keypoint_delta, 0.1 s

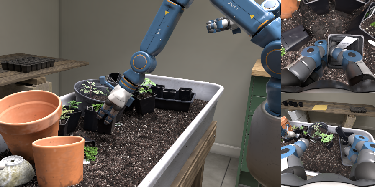R 288 49 1337, -93 31 21, 23 4 97, 78, tips 0 -51 116, 15 49 117, -15 49 117. L -94 351 1058, -52 85 3, 11 4 99, 0, tips 0 13 116, 15 -7 119, -15 -8 119. Camera 455, 1 25 97, 100 -6 0

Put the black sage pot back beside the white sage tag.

R500500500499500496501500504t500500500i500501500m500500500 L497500501498500503497499494t500495497i500502499m500500499
